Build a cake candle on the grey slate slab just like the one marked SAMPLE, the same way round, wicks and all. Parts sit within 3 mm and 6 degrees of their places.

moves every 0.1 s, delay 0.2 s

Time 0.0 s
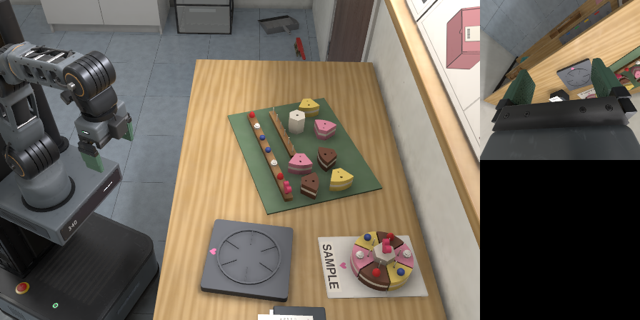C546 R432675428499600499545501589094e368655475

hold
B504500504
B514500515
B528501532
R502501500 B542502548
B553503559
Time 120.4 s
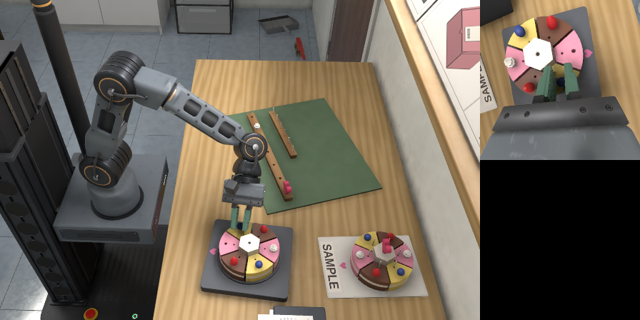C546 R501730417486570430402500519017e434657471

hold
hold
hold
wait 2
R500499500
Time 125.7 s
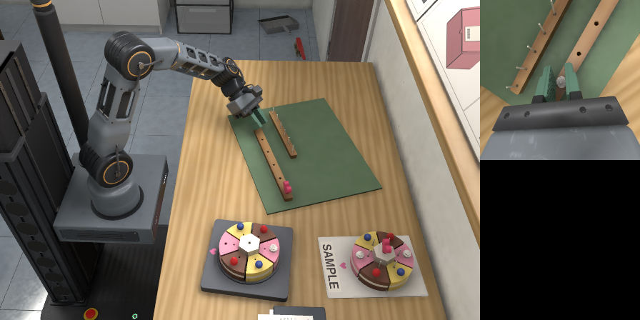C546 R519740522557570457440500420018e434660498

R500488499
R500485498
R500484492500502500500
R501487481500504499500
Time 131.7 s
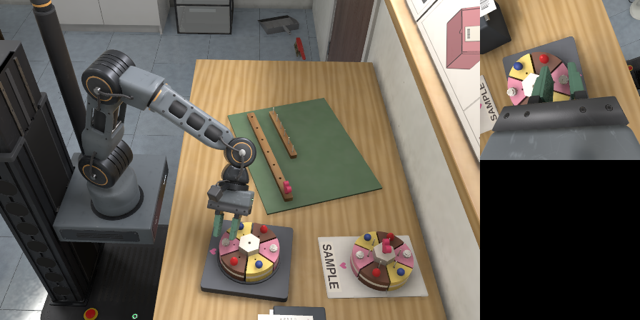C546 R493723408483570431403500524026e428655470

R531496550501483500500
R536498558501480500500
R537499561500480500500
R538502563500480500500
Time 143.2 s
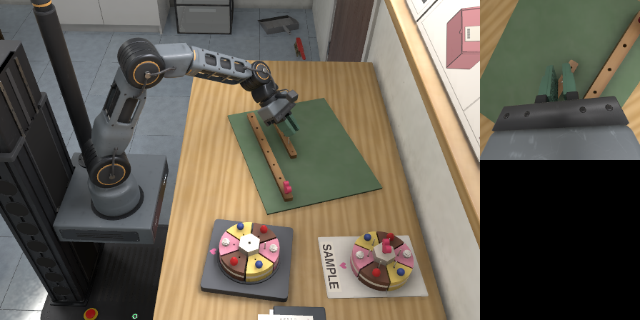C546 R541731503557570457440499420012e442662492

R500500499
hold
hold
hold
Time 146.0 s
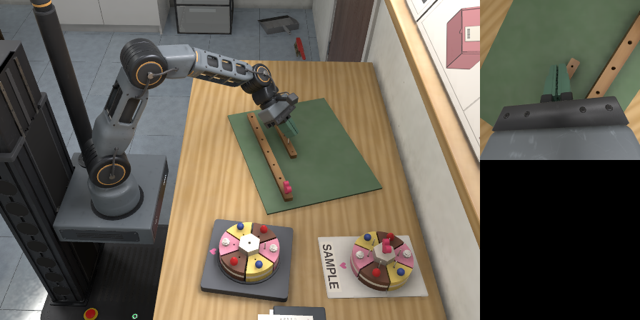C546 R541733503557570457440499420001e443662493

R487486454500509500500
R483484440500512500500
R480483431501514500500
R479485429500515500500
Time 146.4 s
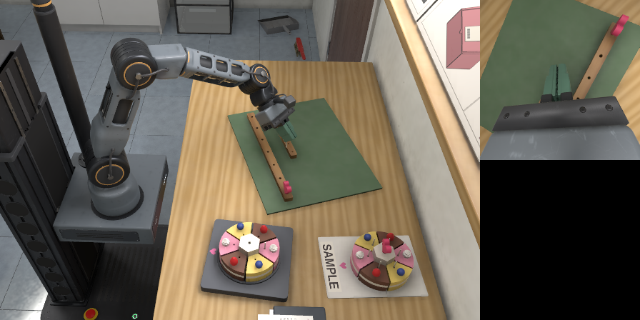C546 R537726489553570452433499426001e438659488

R478486425500517499500
R478488424500518499500
R478490425500518500500
R478493425499518500500
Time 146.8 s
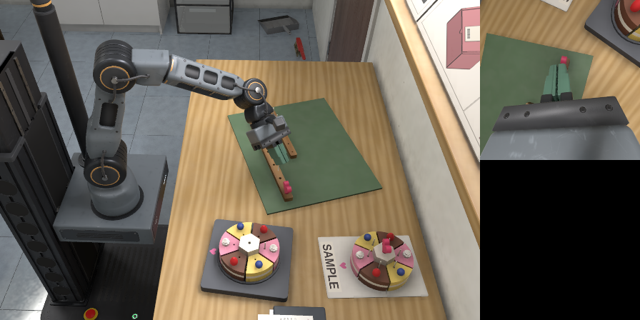C546 R529720459542570442418501442001e429656480

R478495426499519500500
R478497426500519501500
R478499426500519501500
R479501428500518500500
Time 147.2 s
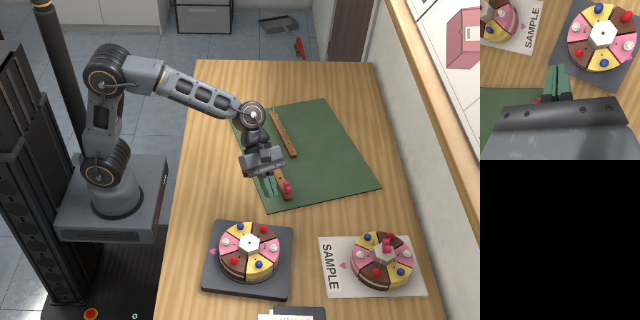C546 R519717428525571434406501465001e427655475

R483502440499515500500
R487504454499511501500
R493507472499507501500
R497511486
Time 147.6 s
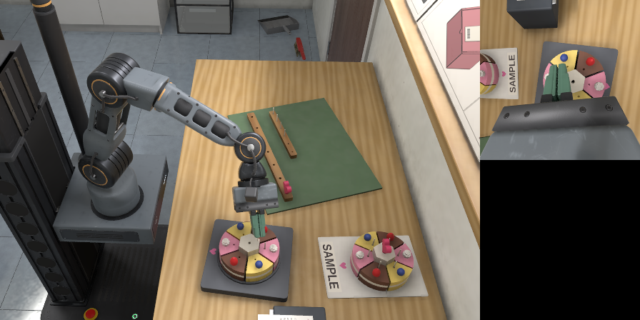C546 R511718401509571430401500488001e431657468

R500511496
R500509499
R500505500
hold
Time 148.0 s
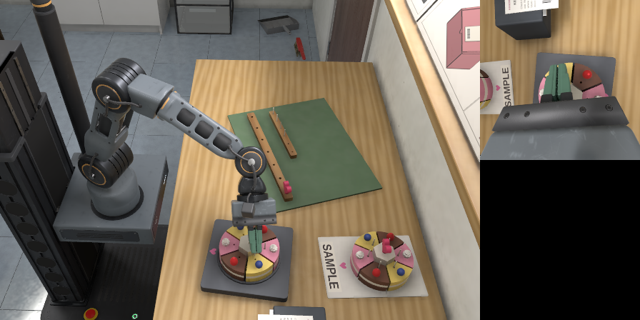C546 R510722395505571429400500492001e434658465

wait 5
R500500499
R501501499
R501502499500501500500
R501504499
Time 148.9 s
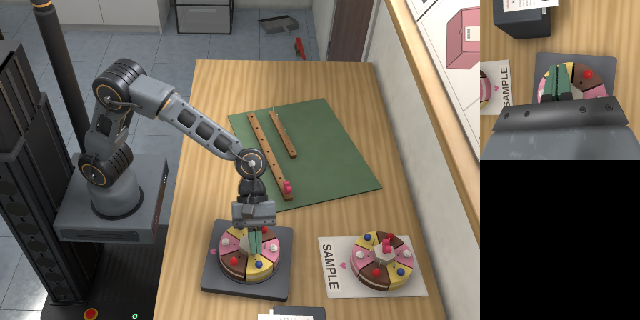C546 R510723395506571429400500492001e435658465

R500505499
R500506500
R500505500
R500505500
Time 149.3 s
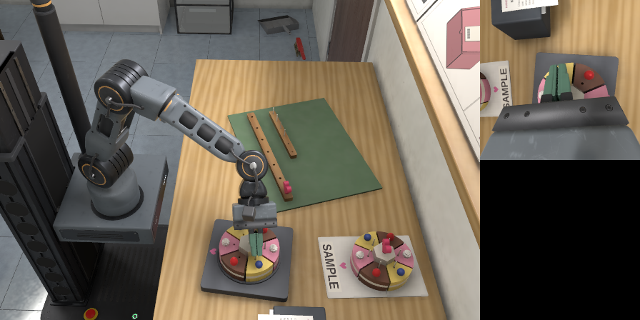C546 R510724395505570429400500493001e436659464

R500505500
R500505500
R500504500
hold
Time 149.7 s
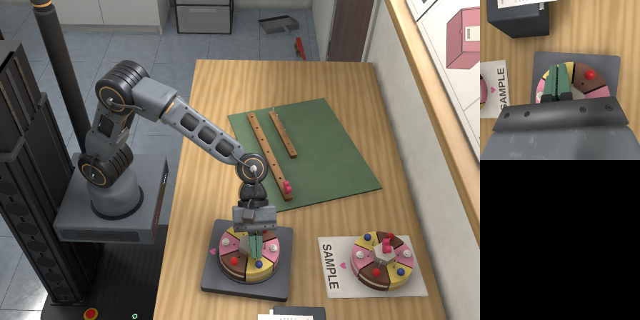C546 R510726395505571429400500493001e436659464

R500500500
hold
hold
R500500500500500500511
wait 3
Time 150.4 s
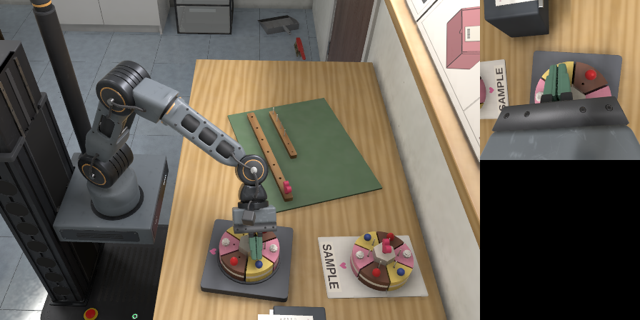C546 R510727395505571429400500493001e437659464

hold
hold
R500497500
R500493500
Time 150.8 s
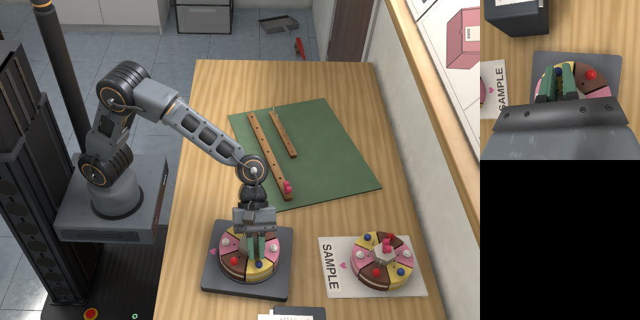C546 R510727395505571429400500493012e437659464

R500489501
R501486501
R502487508500499500500
R504491518500497500500
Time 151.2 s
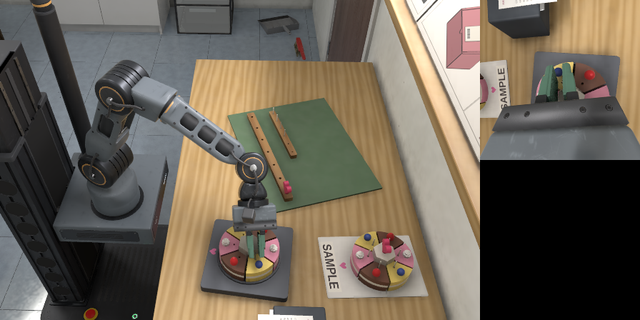C546 R510725395505571429400500493012e436659464

R508494533500495500500
R512495548500493500500
R515496560501492500500
R516497568501490500500
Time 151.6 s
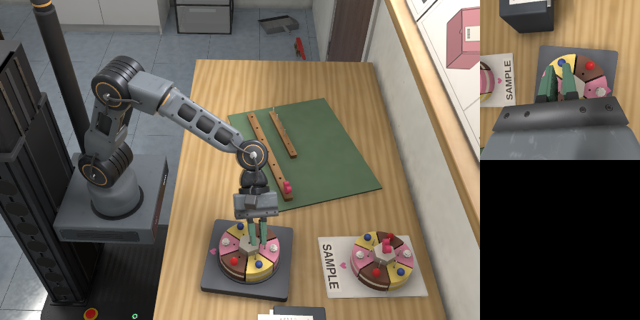C546 R512720402508570429401500489012e433657467

R517499570501490500500
R517501571501489501500
R518503570501489501500
R518504571501489500500
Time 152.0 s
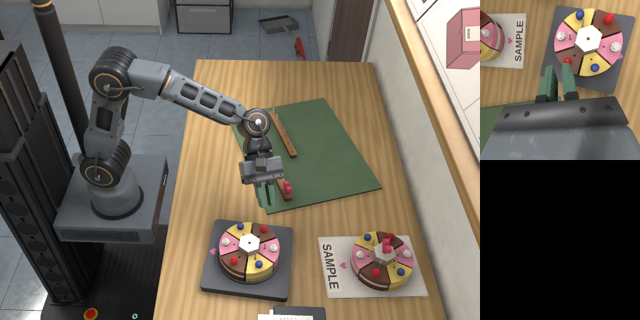C546 R518719429517571431403500476012e430656474

R518506570500490500500
R517508570500491501500
R517510570500491501500
R517512570501492501500
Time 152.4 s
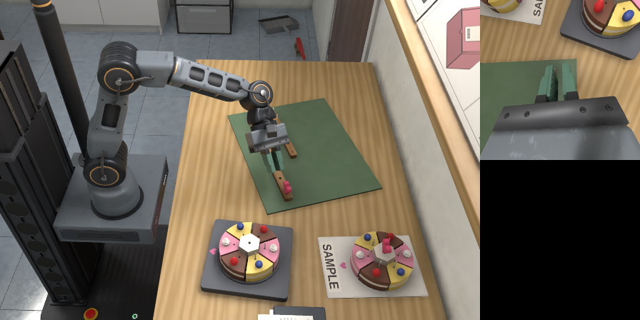C546 R526720458527571435408499461012e433657480

R517514569501493500500
R517515568500493499500
R515515562500494499500
R512513551500496499500
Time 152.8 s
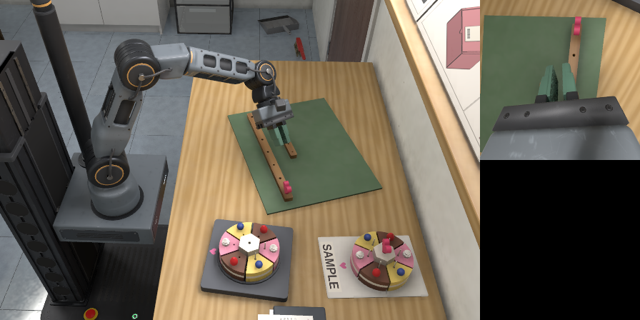C546 R533725487533571438413498451012e441661490

R509510536501497499500
R505506521
R503503508
R501501502
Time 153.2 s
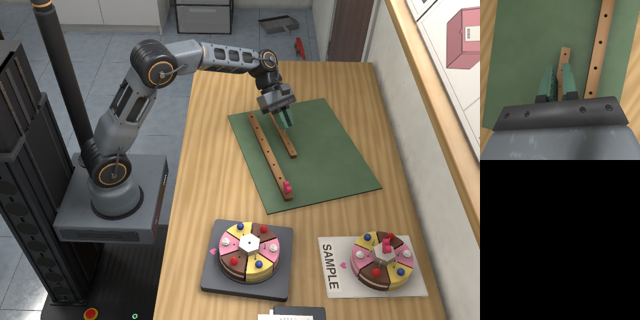C546 R538730509538571440416499446012e448667499

hold
hold
hold
hold
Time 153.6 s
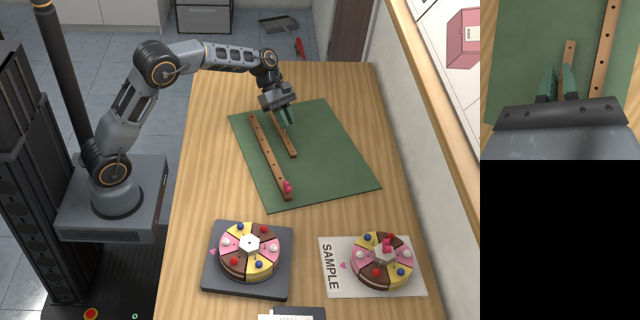C546 R538731511539571441416500445012e449668501

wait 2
R500503500
R501507500
R501511500499500500500
R500513499
R500512500
